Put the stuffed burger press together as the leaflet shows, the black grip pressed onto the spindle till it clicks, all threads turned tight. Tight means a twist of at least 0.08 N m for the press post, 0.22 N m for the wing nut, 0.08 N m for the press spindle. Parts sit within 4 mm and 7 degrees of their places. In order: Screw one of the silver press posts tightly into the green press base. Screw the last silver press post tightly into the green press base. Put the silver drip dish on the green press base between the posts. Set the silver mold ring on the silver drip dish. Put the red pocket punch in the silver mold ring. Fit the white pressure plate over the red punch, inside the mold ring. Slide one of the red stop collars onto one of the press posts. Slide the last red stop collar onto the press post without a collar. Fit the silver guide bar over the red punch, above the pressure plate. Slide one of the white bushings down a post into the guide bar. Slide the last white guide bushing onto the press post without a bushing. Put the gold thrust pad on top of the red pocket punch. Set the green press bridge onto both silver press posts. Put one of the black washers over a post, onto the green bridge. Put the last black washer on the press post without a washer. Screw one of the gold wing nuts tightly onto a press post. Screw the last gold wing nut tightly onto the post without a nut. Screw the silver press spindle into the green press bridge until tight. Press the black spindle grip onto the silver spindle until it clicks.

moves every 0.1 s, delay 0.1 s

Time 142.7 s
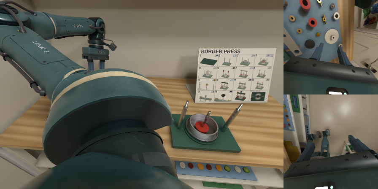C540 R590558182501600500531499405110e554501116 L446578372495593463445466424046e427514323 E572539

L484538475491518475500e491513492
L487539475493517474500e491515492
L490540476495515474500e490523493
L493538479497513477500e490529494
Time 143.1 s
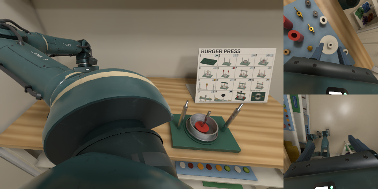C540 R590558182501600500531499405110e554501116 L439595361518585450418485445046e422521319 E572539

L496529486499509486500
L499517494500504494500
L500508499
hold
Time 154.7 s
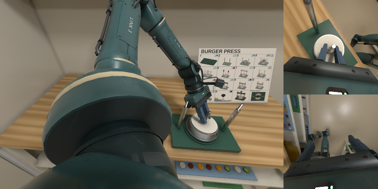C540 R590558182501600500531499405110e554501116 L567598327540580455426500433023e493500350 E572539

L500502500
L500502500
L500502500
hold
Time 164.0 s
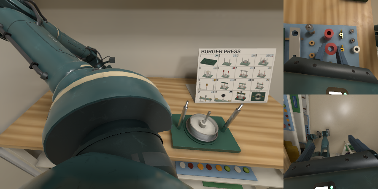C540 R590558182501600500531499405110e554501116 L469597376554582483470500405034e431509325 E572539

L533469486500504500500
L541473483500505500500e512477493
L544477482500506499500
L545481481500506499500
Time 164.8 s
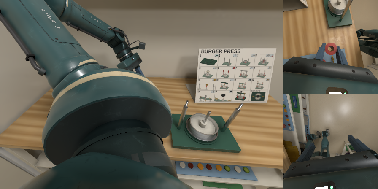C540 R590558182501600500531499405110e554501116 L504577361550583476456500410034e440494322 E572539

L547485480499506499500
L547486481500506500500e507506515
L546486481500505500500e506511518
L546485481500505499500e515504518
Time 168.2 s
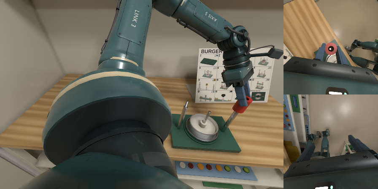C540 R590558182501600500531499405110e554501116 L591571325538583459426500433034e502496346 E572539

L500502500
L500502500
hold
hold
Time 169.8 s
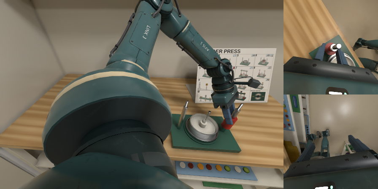C540 R590558182501600500531499405110e554501116 L591597325538583459426500433034e509507351 E572539

L499522500
L500514500
L500507500
hold
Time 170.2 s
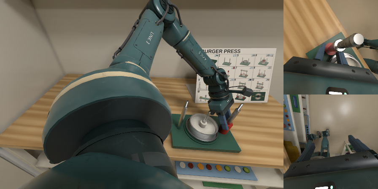C540 R590558182501600500531499405110e554501116 L591605325538583458426500433034e512512353 E572539

hold
hold
L500502500500500501514
hold
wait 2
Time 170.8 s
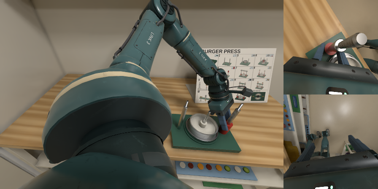C540 R590558182501600500531499405110e554501116 L591605325537583458426499433044e512513353 E572539

hold
hold
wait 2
L500490500
L500479500
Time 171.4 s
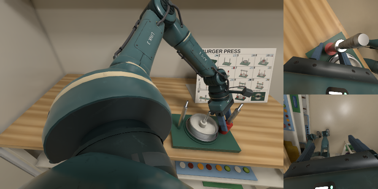C540 R590558182501600500531499405110e554501116 L591605325537583458426499433048e513512353 E572539

L499468500e491480494
L499462500e489477492
L500458499
L501458500
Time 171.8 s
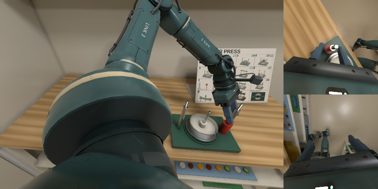C540 R590558182501600500531499405110e554501116 L591590325537583459426500433048e508505350 E572539

L501459500
L499459501500501500508
L490460504
L479464509500502500500
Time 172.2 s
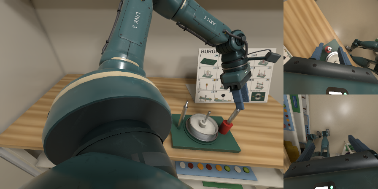C540 R590558182501600500531499405110e554501116 L590571325537583459425500433052e502497347 E572539

L466479516500503500500e463498502
L456494521500503500500
L453506522500503500500
L452511522500504500500
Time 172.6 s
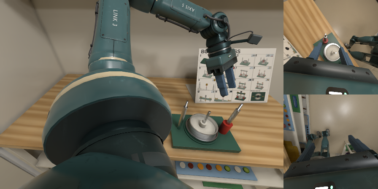C540 R590558182501600500531499405110e554501116 L574564333536583457423501436056e486496347 E572539

L453513521500504501500e460515501
L453514521500504501500e464510496
L452515521500504501500e467506493
L452515521500504501500e471503490
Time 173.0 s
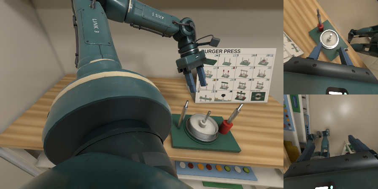C540 R590558182501600500531500405110e554501116 L553569342534583455420501440056e467503348 E572539

L451514522500504501500e474500488
L451514522500503501500e478499488
L452514523500503501500e481498488
L451514523500504501500
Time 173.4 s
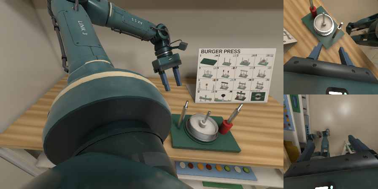C540 R590558182501600500531499405110e554501116 L532575352532582453417500443056e455504343 E572539

L452514522501504501500
L451514522501504501500
L451514523500504500500
L453515522500503500500
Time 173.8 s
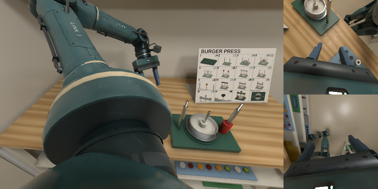C540 R590558182501600500531499405110e554501116 L511580361530582452414500448056e448504339 E572539

L453518522500503501500
L454521521501504501500
L460526519501504501500
L467530516
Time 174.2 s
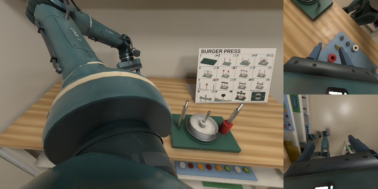C540 R590558182501600500531499405110e554501116 L491589371528582451412501452056e445508339 E572539

L479526510500501501500
L490519504
L498510501
L500503500
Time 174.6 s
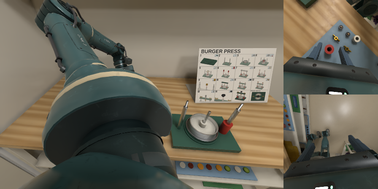C540 R590558182501600500531499405110e554501116 L483599374526582450411500454056e446513343 E572539

hold
hold
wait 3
L500506501500501499500
L501512501
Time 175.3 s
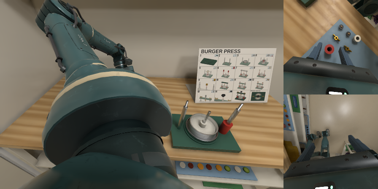C540 R590558182501600500531499405110e554501116 L483599374526583450411500454056e446514343 E572539

L501517500
L500519500
L500515500
L500509500
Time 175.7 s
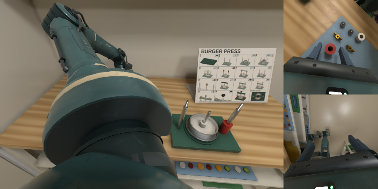C540 R590558182501600500531499405110e554501116 L483606374526582450411501455056e447517345 E572539

L500504500
hold
hold
L500500500500500500460
L500500500500500500460
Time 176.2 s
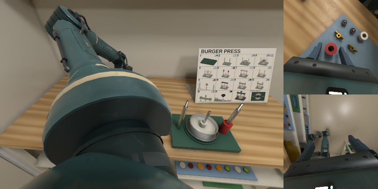C540 R590558182501600500531499405110e554501116 L483608374526582450411501454056e448518346 E572539

L500500500500500500460
L500500500500500500460
L500500500500500500463
hold
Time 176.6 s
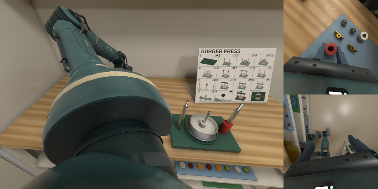C540 R590558182501600500531499405110e554501116 L483608374526582450411501454035e448518346 E572539

hold
hold
L500496500
L500491500
L500485500
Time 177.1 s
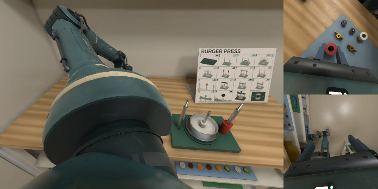C540 R590558182501600500531499405110e554501116 L483607374526583450411501454034e448518346 E572539

L500482500
L500484500
L500489500
L500494500
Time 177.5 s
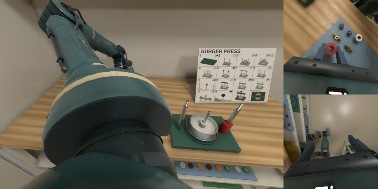C540 R590558182501600500531499405110e554501116 L483600374526583450411501455034e446515344 E572539

hold
hold
hold
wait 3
L503490498500502500500
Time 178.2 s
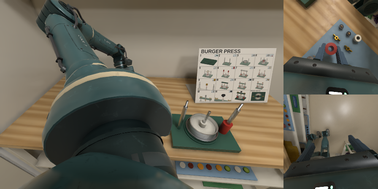C540 R590558182501600500531499405110e554501116 L483600374526582450411501454034e446514343 E572539

L508479494500505500500
L516472487500510500500
L523470480500515500500
L528471477500518500500
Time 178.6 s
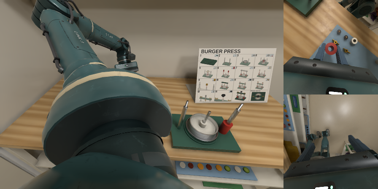C540 R590558182501600500531499405110e554501116 L489590370520583448406501465034e446511341 E572539

L529475476499519500500e508492502
L530477475499520500500e510495505
L532478474499520499500e511500507
L532479475500520499500
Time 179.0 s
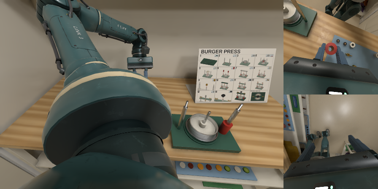C540 R590558182501600500531499405110e554501116 L502579359503583444400500495034e449507342 E572539

L532479475500520500500
L532479475499520500500
L531480476499520500500
L528481478500518500500e523519519
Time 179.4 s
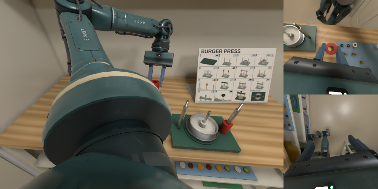C540 R590558182501600500531499405110e554501116 L516570348485583446403500526034e455511347 E572539

L526483480500516500500e526512516
L524484481499515499500e530501511
L524485482499516499500e533482503
L525485482500516499500e537467495
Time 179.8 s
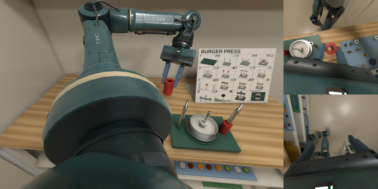C540 R590558182501600500531499405110e554501116 L527562339471583451413500550034e467516354 E572539

L529488479500517499500e543465491
L532493477499519499500e548470489
L526501482499515500500
L514508490500508499500
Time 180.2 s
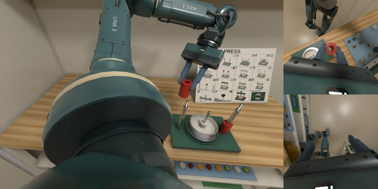C540 R590558182501600500531499405110e554501116 L539559330459582461430499572034e486502351 E572539

L505508497
hold
L501500500500500500500
hold
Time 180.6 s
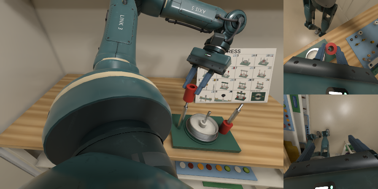C540 R590558182501600500531499405110e554501116 L542561328458583462433500574034e491500350 E572539

L500500500
hold
hold
hold
L500506500
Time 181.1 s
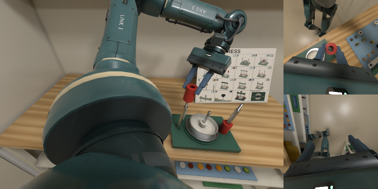C540 R590558182501600500531499405110e554501116 L542561328458583462433500574034e492500350 E572539

L500511500
L500513500
L500514499
L500514499
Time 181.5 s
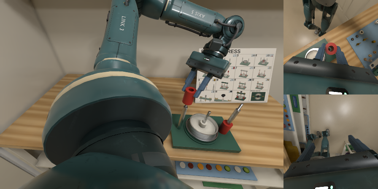C540 R590558182501600500531499405110e554501116 L542565328458582462433500574034e492501351 E572539

L500512500
L500509501
L500506500
L500503500
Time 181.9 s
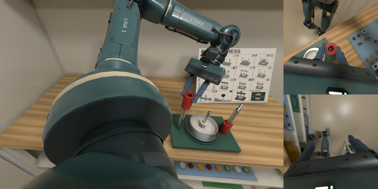C540 R590558182501600500531499405110e554501116 L542571328458583462433500574034e493503352 E572539

L500502500
L500502500
L500502500
hold
